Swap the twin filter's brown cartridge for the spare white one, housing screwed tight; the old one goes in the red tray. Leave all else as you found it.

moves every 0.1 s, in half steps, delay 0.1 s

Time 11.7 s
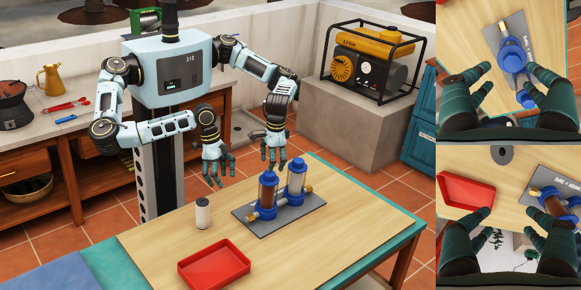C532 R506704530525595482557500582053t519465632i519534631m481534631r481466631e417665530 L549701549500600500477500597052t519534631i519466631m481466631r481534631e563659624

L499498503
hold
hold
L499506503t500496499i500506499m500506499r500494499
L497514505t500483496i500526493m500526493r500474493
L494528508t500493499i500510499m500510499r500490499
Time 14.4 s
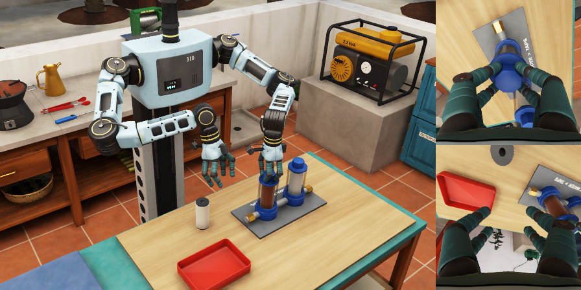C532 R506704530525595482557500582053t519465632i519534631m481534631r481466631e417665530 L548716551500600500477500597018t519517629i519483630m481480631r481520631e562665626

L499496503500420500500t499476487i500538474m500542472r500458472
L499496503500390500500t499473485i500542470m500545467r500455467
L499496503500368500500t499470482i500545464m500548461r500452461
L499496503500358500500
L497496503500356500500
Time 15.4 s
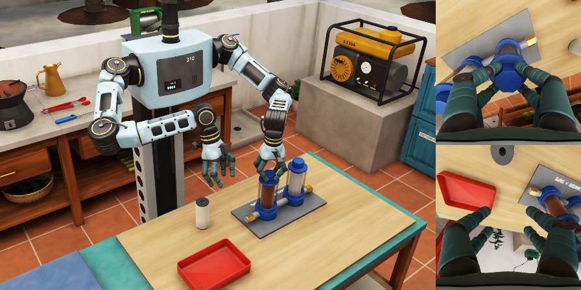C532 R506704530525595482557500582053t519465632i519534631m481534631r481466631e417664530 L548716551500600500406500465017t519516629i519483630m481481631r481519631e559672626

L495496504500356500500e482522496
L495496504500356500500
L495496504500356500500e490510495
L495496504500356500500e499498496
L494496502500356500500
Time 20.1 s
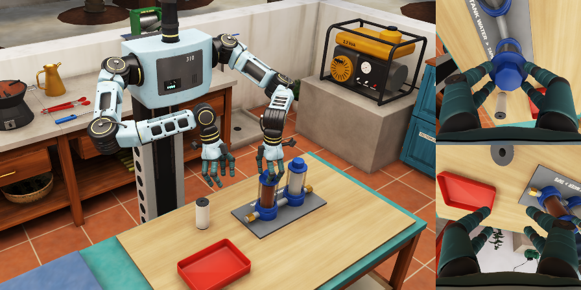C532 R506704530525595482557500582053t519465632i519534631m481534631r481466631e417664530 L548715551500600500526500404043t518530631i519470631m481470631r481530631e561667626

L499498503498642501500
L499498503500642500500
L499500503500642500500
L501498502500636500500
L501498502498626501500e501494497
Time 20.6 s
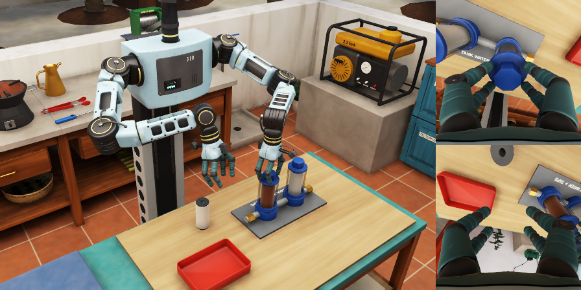C532 R506704530525595482557500582053t519465632i519534631m481534631r481466631e417664530 L548715551500600500429500430043t518530631i519470631m481470631r481530631e563662626

L499498503500606500500
L499498503500582500500
L499498503500554500500
hold
hold
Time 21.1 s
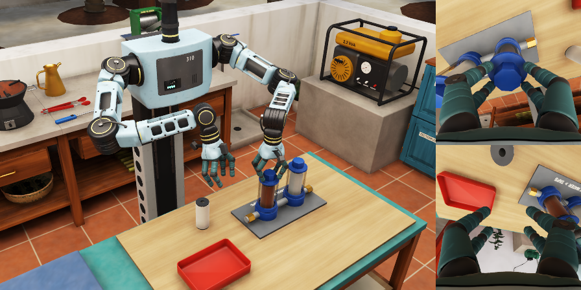C532 R506704530525595482557500582053t519465632i519534631m481534631r481466631e417664530 L548715551500600500403500477043t518530631i519470631m481470631r481530631e564662626

hold
L499500503
hold
Lt500494500i500506500m500506500r500494500
L501500502500502500500t500488500i500512500m500512500r500488500
L501500502499504498500t500488500i500512500
Lt500489500i500512500m500511500r500489500
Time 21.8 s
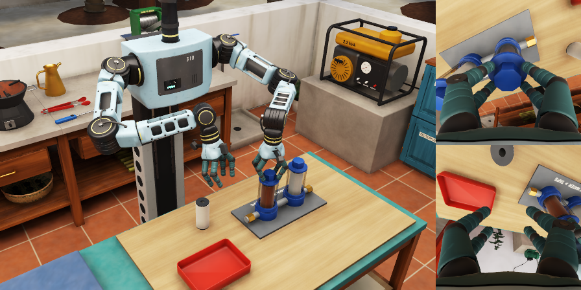C532 R506704530525595482557500582053t519465632i519534631m481534631r481466631e417664530 L548715551500600500402500479035t518525631i519474631m481474631r481526631e564662626

Lt500490496i500516494m500515495r500486495
Lt500478488i500535481m500534482r500467482
L501500502500498500500t500474485i500539475m500538476r500463477
L499498503498480501500t500475487i500537477m500537477r500464478
L499496503498456501500t500473485i500540473m500540473r500461474
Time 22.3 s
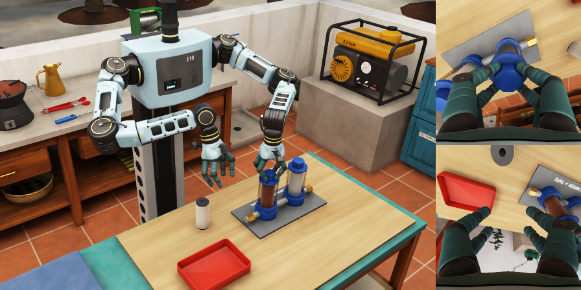C532 R506704530525595482557500582053t519465632i519534631m481534631r481466631e417664530 L548716551500600500402500480021t519518630i519481631m481481631r481518630e564662626

L499496503498422501500t499476488i500536478m500535479r500465479
L499496503500394500500
L499496503500374500500t499475487i500538475m500537476r500463476
L499496503500364500500t499472484i500542470m500541471r500459471
L499496503498360501500t499469481i500545465m500545466r500456466
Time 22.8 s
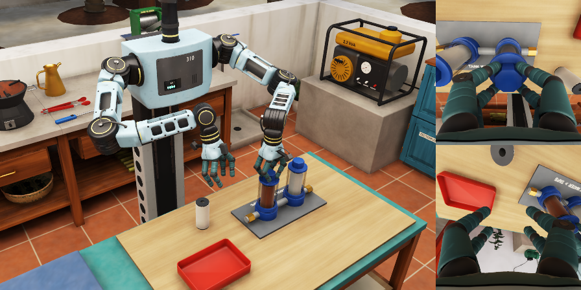C532 R506704530525595482557500582053t519465632i519534631m481534631r481466631e417664530 L548716551500600500424500435021t519518630i519481631m481482630r481518630e563663626

L499496503498360501500t499467480i500547462m500546463r500454463
L499496503500360500500
L499496503500360500500
L499496503500360500500
L499496503499360498500e489522497
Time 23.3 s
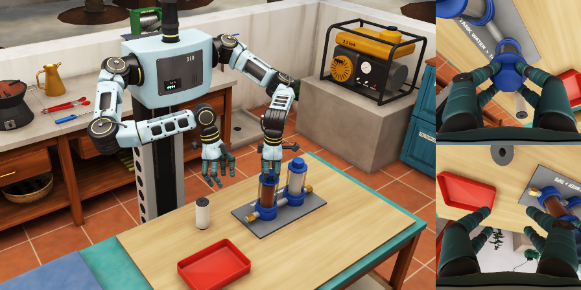C532 R506704530525595482557500582053t519465632i519534631m481534631r481466631e417664530 L548716551500600500510500400020t519518629i519482630m481482630r481518630e562666627

L499496503499360498500
L499496503500358500500
L499496503500358500500
L499496503500360500500
L499496503500360500500
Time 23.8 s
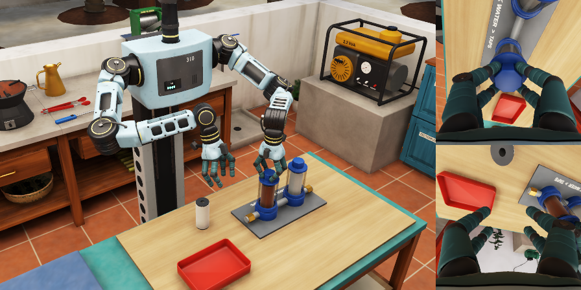C532 R506704530525595482557500582053t519465632i519534631m481534631r481466631e417664530 L548715551499600500592500460020t519518629i519482630m481482630r481518630e560671627

L499496503500364500500
L499496503500382500500
L499496503500408500500
L499496503502442499500
hold
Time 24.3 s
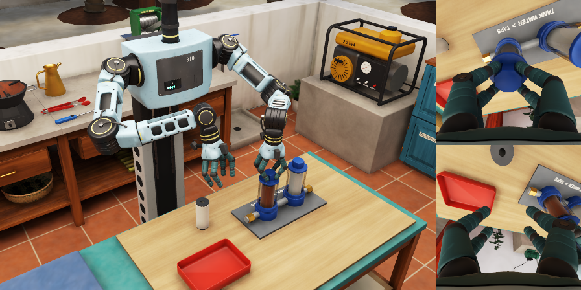C532 R506704530525595482557500582053t519465632i519534631m481534631r481466631e417664530 L548715551499600499592501539020t519518629i519482631m481482630r481518630e558674626

Lt499472485i501542470m501541471r501459471
Lt499478490i501536478m501535479r501465479
Li501536478m501535479r501465479
Lt499476488i501538475m501537476r501463476
Lt499477490i501536478m501535479r501465479
Li501536478m501535479r501465479
L499494503i501536478m501535479r501465479
Lt499477489i501536478m501535478r501465479
hold
Lt499475488i501538475m501537476r501463476
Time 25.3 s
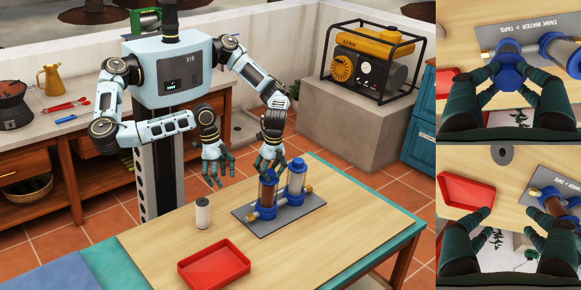C532 R506704530525595482557500582053t519465632i519534631m481534631r481466631e417664530 L548715551500600500589500546020t519518630i519481631m481482630r481518630e558674626

Lt499472485i501542470m501541471r501459471
Lt499469482i501545465m501545466r501456466
Lt499468481i501547462m501546463r501454463
Lt499482493i501528486m501528486r501473486
Lt500501500i500499500m500499500r500501500
Lt500503500i500498500m500498500r500502500
Lt500504500i500496500m500496500r500504500
Lt500508500i500492500m500492500r500508500
Lt499510501i500491500m500490500r500510500
L499498503500506500500t499508501i500492500m500492500
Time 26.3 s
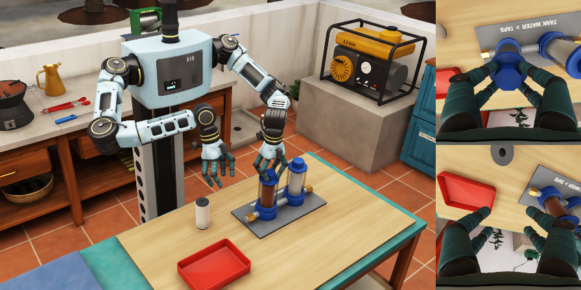C532 R505704530525595482557500582053t519465632i519534631m481534631r481466631e417664530 L548715551500600500589500546033t519525630i519475631m481476631r481524630e558674626

L499500503500518500500t499503501i500496500m500496501r500504501
L499500503500540500500i500499500m500499500
L499500503499568498500e502494499
L499498503497594499500r500499500
L499498503498618501500
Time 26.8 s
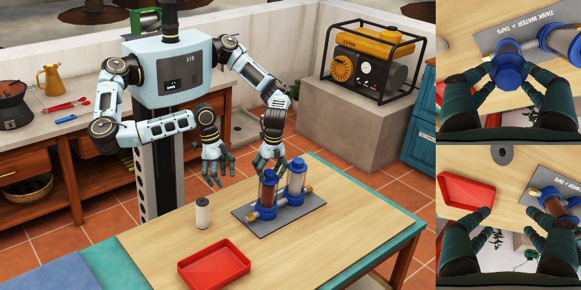C532 R506704530525595482557500582053t519465632i519534631m481534631r481466631e417664530 L548715551500600500599500517043t518530631i519470631m481470631r481530631e558673626

L499498503500632500500
L499498503500638500500
L499498503500640500500
L501498502500642500500
L499498503500642500500
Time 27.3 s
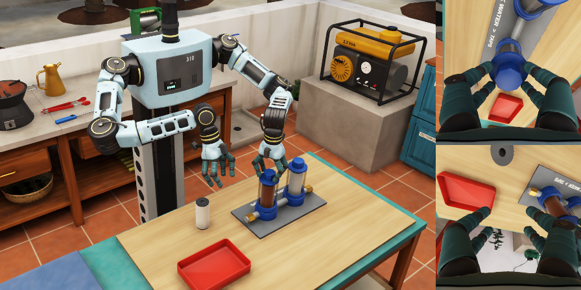C532 R506704530525595482557500582053t519465632i519534631m481534631r481466631e417664530 L548715551500600500579500439043t518530631i519470631m481470631r481530631e560669626

L499498503500642500500
L499498503499642498500
L499498503500642500500
L501498502500642500500
L499498503500642500500
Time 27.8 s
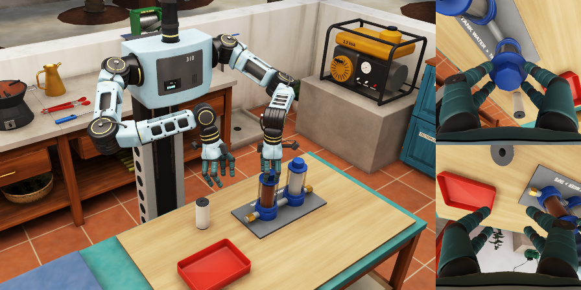C532 R506704530525595482557500582053t519465632i519534631m481534631r481466631e417664530 L548715551500600500485500401043t518530631i519470631m481470631r481530631e563664626

L499500503498642501500
L499498503498642501500e504490499
L499500503500642500500
L499498503500642500500
L499498503500636500500
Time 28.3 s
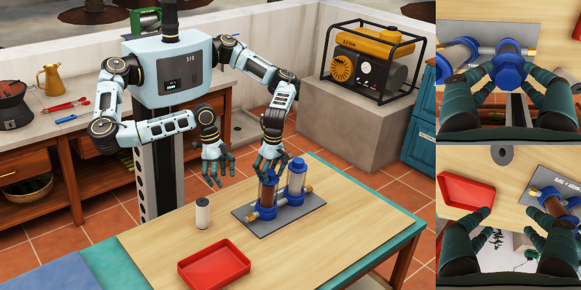C532 R506704530525595482557500582053t519465632i519534631m481534631r481466631e417664530 L548715551500600500410500457043t518530631i519470631m481470631r481530631e564662626

L501498502500628500500
L499498503500608500500
L499498503500582500500
L499498503500552500500
L499500503500528500500
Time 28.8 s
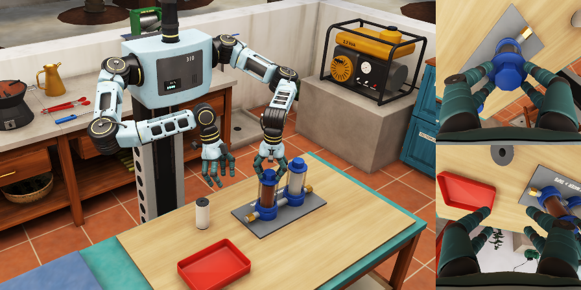C532 R506704530525595482557500582053t519465632i519534631m481534631r481466631e417664530 L548715551500600500403500525043t518530631i519470631m481470631r481530631e564660626

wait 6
L499500503
hold
hold
L499500503500496500500t500488500i500512500m500511500r500488500
L501500502500494500500
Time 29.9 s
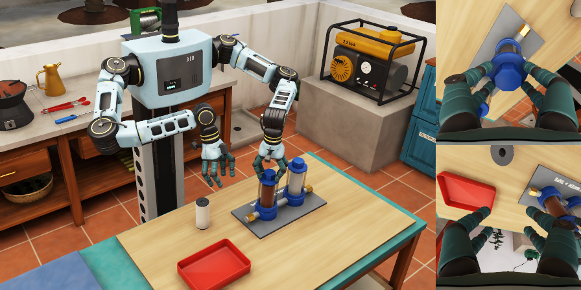C532 R506704530525595482557500582053t519465632i519534631m481534631r481466631e417664530 L548715551500600500405500530043t518529631i519470631m481470631r481529631e564660626

Lt500487500i500512500m500511500r500488500
Lt500499500i500505500r500494500
L501498502t500491497i500511496m500511497r500489496
L501496502500496500500t500477489i500533483m500532484r500468483
L499496503500478500500t500466480i500546468m500545469r500454467
L499494503500454500500t500470484i500541474m500540475r500459473
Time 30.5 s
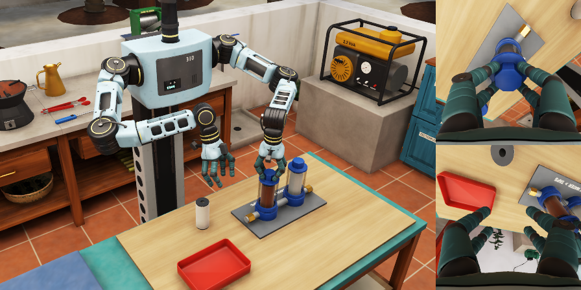C532 R505704530525595482557500582053t519465632i519534631m481534631r481466631e417664530 L548715551500600500404500527022t519519631i519481631m481481631r481519631e564660626

L499492503498420501500t500469483i500543470m500542471r500457469
R499498503 L499492503498390501500t499467480i500547464m500545466r500454464
L499492503498370501500t499466478i500548461m500547463r500452461
L499492503500362500500
L499492503500358500500t499466479m500546463e491518497
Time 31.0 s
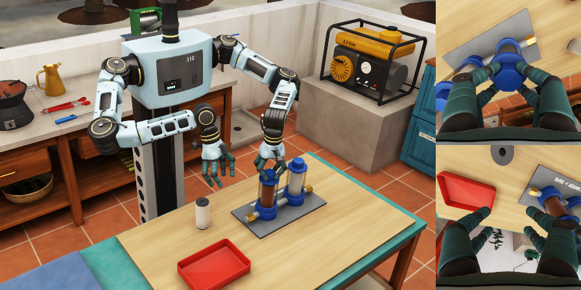C532 R506704530525595482557500582053t519465632i519534631m481534631r481466631e417664530 L548715551500600500406500466020t520517630i519481630m481482630r481518631e564661627

L499492503500358500500
L501492502499358498500
L501492502499358498500
L499492503499356498500
L499492503498356501500
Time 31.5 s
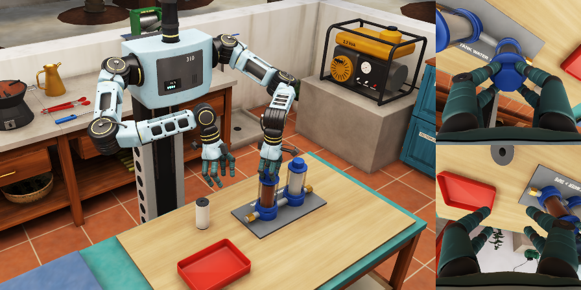C532 R506704530525595482557500582053t519465632i519534631m481534631r481466631e417664530 L548715551500600500475500403019t520517630i519481630m481482630r481518631e562665626

L499492503498356501500
L499492503500358500500
L499492503500358500500
L499492503499358498500
L499492503499356498500e486522496
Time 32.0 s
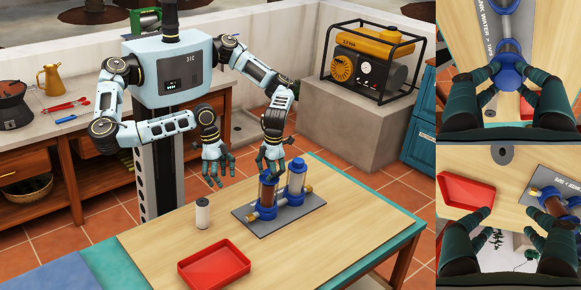C532 R506704530525595482557500582053t519465632i519534631m481534631r481466631e417664530 L548715551499600500559500419019t520517630i519481630m481482630r481518631e561667627

L499492504500356500500
L499492503500356500500
L499492503500362500500
L499492503500380500500t498467480i501548461m501546462r501453460
L499492503500406500500
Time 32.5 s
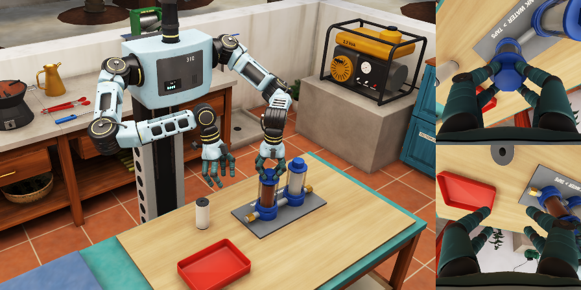C532 R506704530525595482557500582053t519465632i519534631m481534631r481466631e417664530 L548715551500600500599500512019t520517630i519481630m481482630r481518631e558673627

L499492503500440500500
hold
hold
Lt498471485i501543469m501542470r501457469
Lt498476489i501537477m501536478r501463477
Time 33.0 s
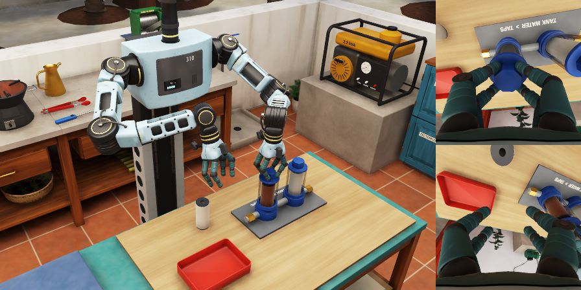C532 R506704530525595482557500582053t519465632i519534631m481534631r481466631e417664530 L548714551500600499589500545019t520517630i519481630m481482630r481518630e558673626

Li501538477m501536478r501463477
L497496503i501538477m501536478r501463477
L499492503i502538477m502536478r502463477
L499480503i502538477m502536478r502463477
L499462503i502538477m502536478r502463477e508476493
L499438503i502538477m502536478r502463477e518456490
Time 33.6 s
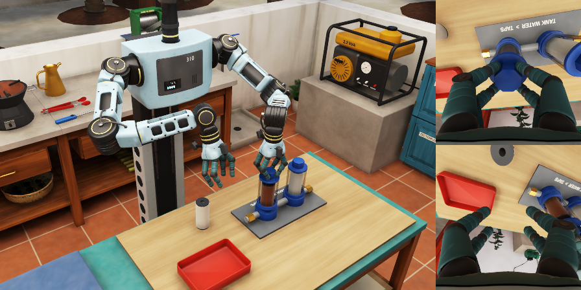C532 R506704530525595482557500582053t519465632i519534631m481534631r481466631e417664530 L548712551500600500589500545020t520517630i519481631m481482630r481518630e558673626

L499414503t498475487i502540474m502538475r502461474e525434487
R504500505 L499394503t498472485i501544469m502542470r501457469e529416486
R514502510500498500500 L499378503t498469482i501547463m501545465r501454463e528398484
R532506519499494498500 L504374505t498468481i501548461m501546463r501453461e527392491
R552510531499488498500 L511376507499500498500i501547461m501546463r501453461e522392495
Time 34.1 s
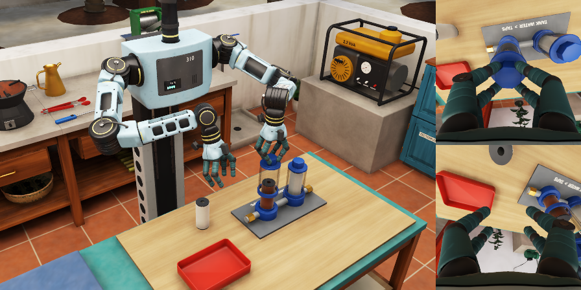C532 R507704530525595482557500582053t519465632i519534631m481534631r481466631e417664530 L548695551500600499589500545018t520516630i519482630m481483630r481517630e563661624

R578514544499484496500 L527388510497500497500i501547461m501545463r501453461e520404508
R600518553498478494500 L549408513492500494500i501547461m502545463r501453461e524416522
R613522562498476494500 L575436517486500490500i502547461m502545463r502453461e530444539
R621524567497474492500 L604462522480500485500i502547461m502545463r502453461e535472556
R621526567496474493500 L622480525477500482500i502547461m502545463r502453461e537490568
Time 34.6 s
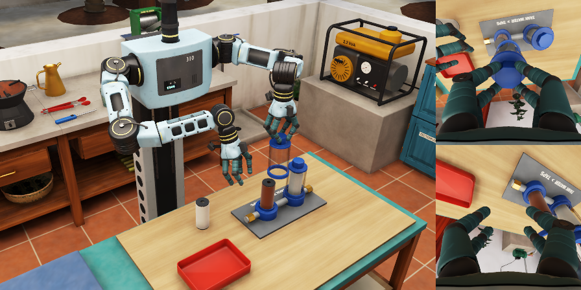C532 R526708540530594486545499590053t519465632i519534631m481534631r481466631e435666534 L559676553505600493589499545018t520516630i519482630m481483630r481517630e569642629

R616530563496476493500 L633492527475500481500i502547461m502545463r502453461
R599538556496480493500 L629496527477500480500i502547461m502545463r502453461
R578546544497484492500 L618498524477500482500i502547461m502545463r502453461
R552556531498488494500 L595496519482500485500i502547461m502545463r502453461
R529562518 L568496513485500488500i502547461m502545463r502453461
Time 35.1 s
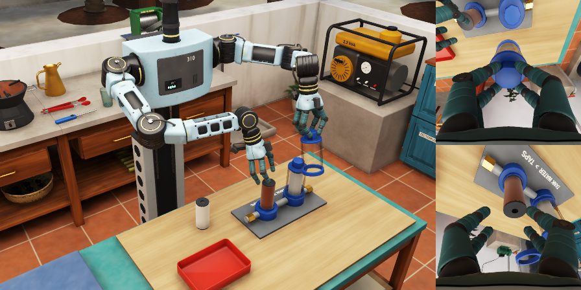C532 R546716550535593488532500595053t519465632i519534631m481534631r481466631e451668544 L584675557516596478589496545018t520516630i519482630m481483630r481517630e575642643

R511562509 L541498510i502547461m502545463r502453461
R501554502 Li502547461m502545463r502453461
R496542501 Lt497469481i502547461m502545463r502453461
R496528501 L499496503499498498500i502547461m502545463r502453461
R496516501 Li502547461m502545463r502453461
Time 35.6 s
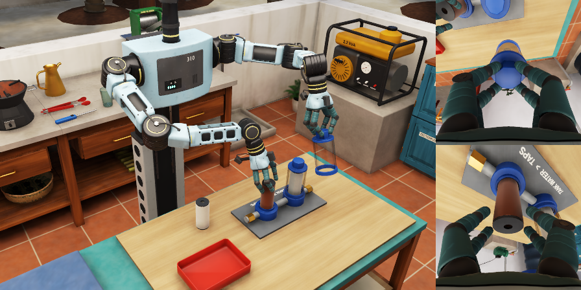C532 R548727551536593489531500595053t519465632i519534631m481534631r481466631e452671547 L590675558519595474589494545018t520516630i519482630m481483630r481517630e576643646

R496508501 L496496501i502547461m502545463r502453461
L496496501499500498500i502547461m502545463r502453461
Li502547461m502545463r502453461
Li502547461m502545463r502453461
Li502547461m503545463r502453461
Li502547461m503545463r502453461
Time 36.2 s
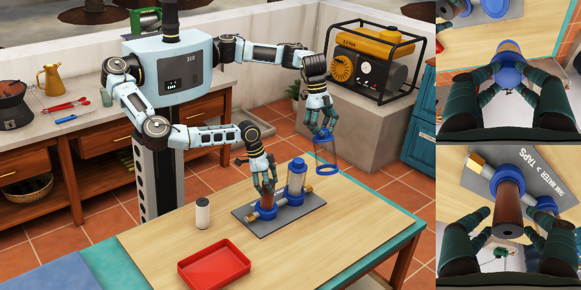C532 R548728551536593488531500595053t519465632i519534631m481534631r481466631e452672547 L590675558520595474589494546018t520516630i519482630m481483630r481517630e576643646

L496498501i503547461m503545463r503453461
R496498499 L496498499t497469482i503547461m503545463r503453461
L493498498i503547461m503545463r503453461
Li503547461m503545463r503453461
R496496499 Li503547461m503545463r503453461
Li503547461m503545463r503453461
Li503547461m503545463r503453461
R496498501 Li503547461m503545463r503453461
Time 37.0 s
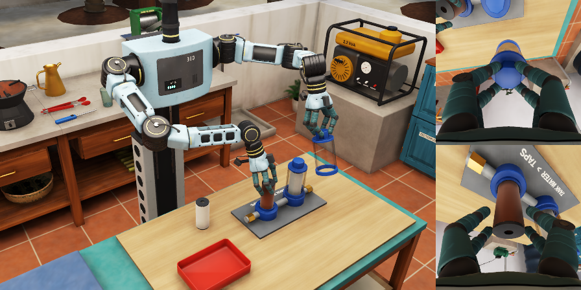C532 R548728551536593488531500595053t519465632i519534631m481534631r481466631e452672547 L589675558520595474589494546018t520516630i519482630m481483630r481517630e576643646

Rt500506500i500494500m500494500r500506500 Li503547460m503545463r503453460
R494500502t500512500i500488500m500488500r500512500 Li503547460m503545463r503453460
R492500503t500512500i500488500m500488500r500512500 Li503547460m503545463r503453460
R492498503t500512500i500488500m500488500r500512500 Li503547460m503545463r503453460
R492498503t500505498i500494498m500494498r500506498 Li503547460m503545462r503453460
Rt500519492i500473489m500472488r500526489 Li503547460m503545462r503453460
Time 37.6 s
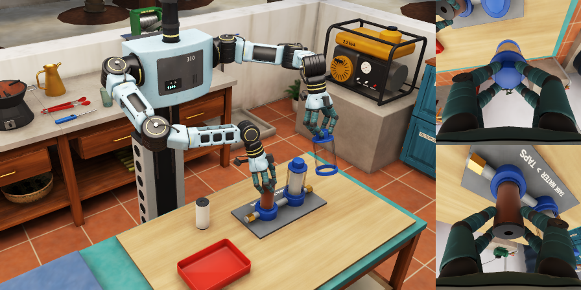C532 R547728551536593488531500595033t519476632i519525632m481525632r481476632e451672546 L589675558520595474589494546018t520516630i519482630m481483630r481517630e576643646

Rt500531483i500456473m500455472r500543473 Li503547460m503545462r503453460
Rt500536478i500450463m500449462r500549463 Li503547460m503545463r503453460
Rt499534480r500547465 Li503547460m503545463r503453460
Rt498531483r500547465 Li503547460m503545463r503453460
R498496501 Li503547460m504545463r503453460
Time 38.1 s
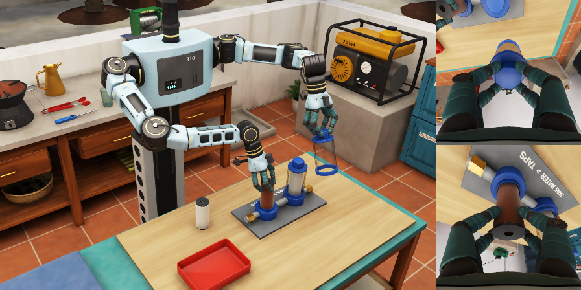C532 R547728552536593489531500595024t520481628i519522630m481523631r481479630e451672546 L589675558520595474589494546018t520516630i519482630m481483630r481517630e576643646

R498494501t498530484 Lt496469482i503547460m504545462r503453460
R498490501 Li503547460m504545462r503453460
R498482501 Li504547460m504545462r504453460
R498472501 Lt497469482i504547460m504546462r504453460
R498462501 Li504547460m504546462r504453460
R496454501 L495496504i504547460m504546462r504453460
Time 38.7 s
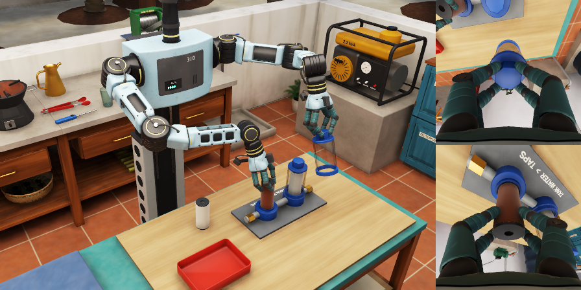C532 R547726551535593489531500595024t520481628i519522630m481523631r481479630e451671546 L590675557520595474589494546018t519517630i519482630m481483630r481517630e576643646

R496446501 Li504547460m504546462r504453460
R494432500 Li504547460m504546462r504453460
R487428492499502498500 Li504547460m504546462r504453460
R478444478500506500500 Li504547460m504546462r504453460
R465466453501512502500 Li504547460m504546462r504453460
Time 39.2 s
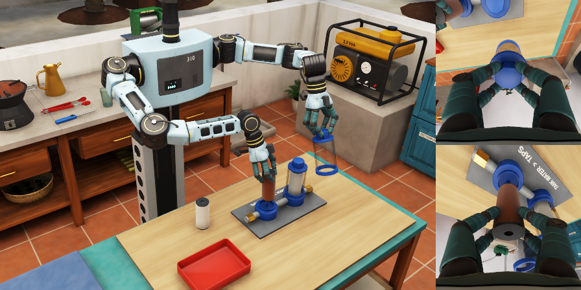C532 R547716551536593488531500595024t520481628i519521630m481523630r481479630e451668544 L589675558520595474589494546018t519517630i519482630m481483630r481517630e576643646

R455480433503516503500 Li504547460m504546462r504453460
R441498410503522503500 Li504547460m504546462r504453460
R430510397503526503500 Li504547460m504546462r504453460
R421518389503528503500 Li504547460m504546463r504453460
R420524385501528504500t498529485i501452464m501451462r501547464 Li504547460m504546463r504453460
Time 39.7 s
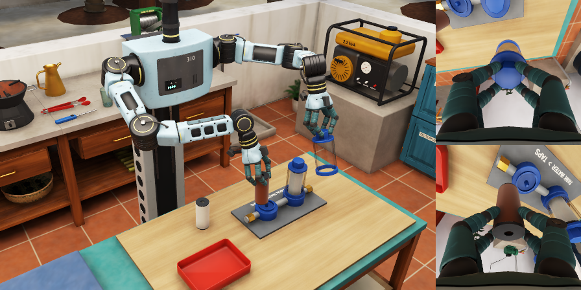C532 R537713536533593486543499590024t520481628i519521630m481523630r481479630e441667537 L590675558520595474589494546018t519517630i519482630m481483630r481517630e576643646

R420524385501528504500 Li504547460m504546463r504453460
R422524385501530504500 Li504547459m504546462r504453459
R419524384501530504500 Li504547459m504546462r504453459
R419524384501530504500 Li504547459m504546462r504453459
R420524385501530502500 Li504547460m504546462r504453460
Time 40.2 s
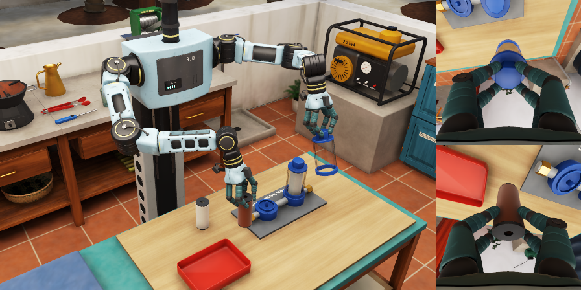C532 R521719512527594481560499580024t520481629i519521630m481522630r481479630e429668533 L589675558520595474589494546018t519517630i519482630m481483630r481517630e576643646

R422522387499528503500 Li504547459m504546462r504453459
R427520396499526503500 Li504547459m504546462r504453459
R436518409498522501500i501453463m501451462r501547464 Li504547459m504546462r504453459
R450514432498518501500i501453463m501451462r501547464 Li504547460m504546462r504453460
R466508454498514501500i501453463m501451462r501547464 Li504547460m504546462r504453460
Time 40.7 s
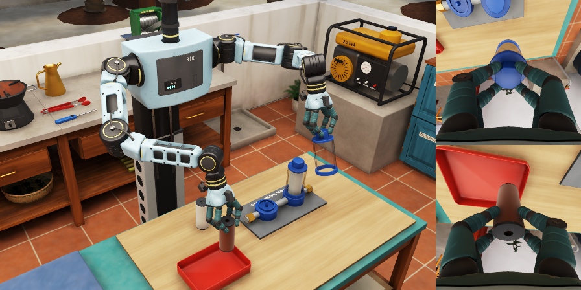C532 R508723493522595478573499569024t520481629i519521630m481522630r481479630e424667532 L589675558520595474589494546018t519517630i519482630m481483630r481517630e576643646

R479504475i501453463m501451462r501547464 Li504547460m504546462r504453460
Ri501453463m501451462r501547464 Li504547459m504546462r504453459
Ri501453463m501451462r501547464 Li504547459m505546462r504453459
Ri501453463m501451462r501547464 Li504547460m505546462r504453460
Rt498529486i502453464m501451462r502547464 Li504547460m505546462r504453460
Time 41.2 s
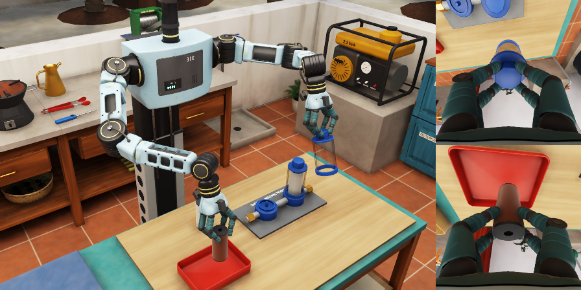C532 R504724486520595476577500564024t520481629i519521630m481522630r481479630e423667532 L589675558520595474589494546018t519517630i519482630m481483630r481517630e576643646

Ri502453464m502451462r502547464 Li504547460m505546462r504453460
Ri502453464m502451462r502547464 Li504547459m505546462r504453459
Ri502453464m502452462r502547464 Li504547459m505546462r504453459
R499496504i502453464m502452463r502547464 Li505547459m505546462r505453459
Ri502453464m502452463r502547464 Li505547460m505546462r505453460
Ri502453464m502452463r502547464 Li505547460m505546462r505453460
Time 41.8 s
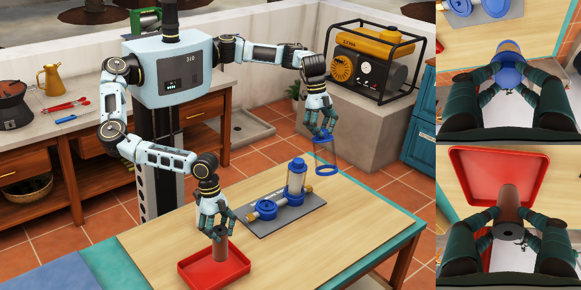C532 R504724487521595476577500564024t520480629i519521630m481522630r481479630e423667532 L589675558520595474589494546018t519517630i519482630m481483630r481517630e576643646

R499498503i502453464m502452463r502547464 Li505547459m505546462r505453459
Ri502453464m502452463r502547464 Li505547459m505546462r505453459
Rt497530485i502453464m502452463r502547464 Li505547459m505546461r505453459
Ri502453463m502452463r502547464 Li505547459m505546461r505453459
R497502503i502453463m502452463r502547464 Li505547459m505546461r505453459
R497510503t498530485i502453464m502452463r502547464 Li505547459m505546462r505453459
R497524503501500502500i502453464m502452463r502547464 Li505547459m505546462r505453459
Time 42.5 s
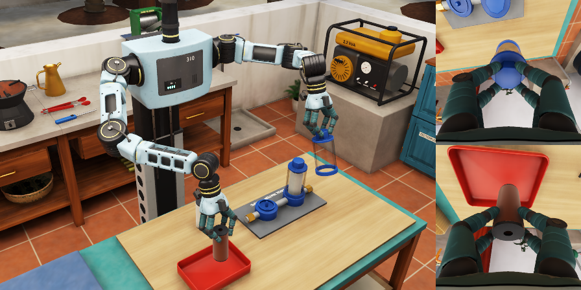C532 R504724487521595476577500564025t519480629i519521630m481522630r481479630e423667532 L589675558520595474589494546018t519517630i519482630m481483630r481517630e576643646

R496542501i502453464m502452463r502547464 Li505547459m505546461r505453459
R496552501503500503500i502453464m502452463r502547464 Li505547459m505546461r505453459
R496556501i502453464m502452463r502547464 Li505547459m505546461r505453459
R499548503i502453463m502452463r502547463 Li505547459m505546461r505453459
R497538503501500502500i502453463m502452463r502547463 Li505547459m505546461r505453459
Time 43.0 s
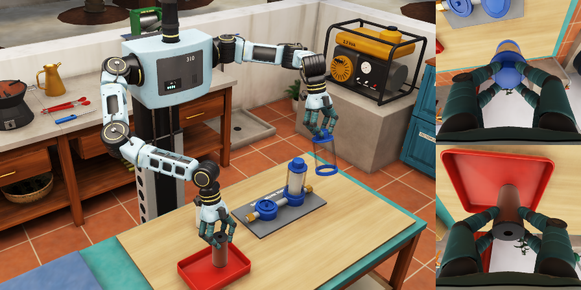C532 R504732487519595477577500564025t520480629i519521630m481522630r481479630e425670533 L589675558520595474589494546018t519517630i519482630m481483630r481517630e576643646

R497526503i502453464m502452463r502547464 Li505547459m505546461r505453459
R497516503i502453464m502452463r502547464 Li505547459m505546461r505453459
Ri502453464m502452463r502547464 Li505547459m505546461r505453459
Ri502453464m502452463r502547464 Li505547459m505546462r505453459
Rt498530486i502453464m502452463r502547464 Li505547459m505546462r505453459
